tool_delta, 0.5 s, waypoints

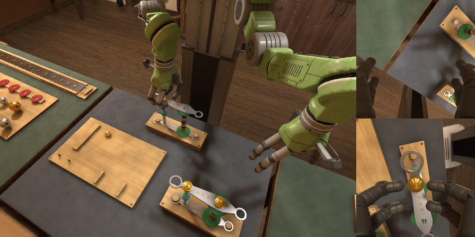R -36 507 500, 0 100 0, 60 0 80, 32, tips 19 -24 131, 18 24 131, -18 24 131, -18 -24 130. L 279 459 247, 0 100 0, -99 0 -16, 126, tips 18 74 147, 18 -74 147, -18 -74 147, -18 74 147. Base. Camera 1540, 1 77 64, 100 -1 0

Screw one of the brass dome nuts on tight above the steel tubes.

R511516500500500366501t500500500i500500500m500500500r500500500 L500500500
